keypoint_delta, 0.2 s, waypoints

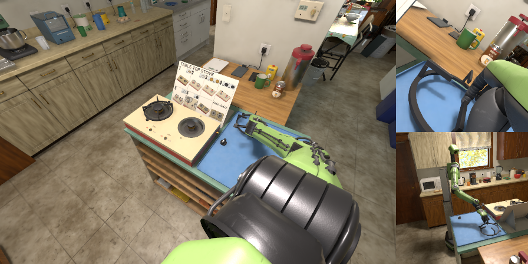R 298 711 630, 8 96 25, 42 -26 87, 34, tips 17 13 124, 14 79 125, 6 45 63, -11 43 56. Base. Head -45 50. Camera 1630, 0 77 64, 100 0 0

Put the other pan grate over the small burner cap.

R477477506510496507522506461t500526495i504475495m500500500r500500500 B500500500
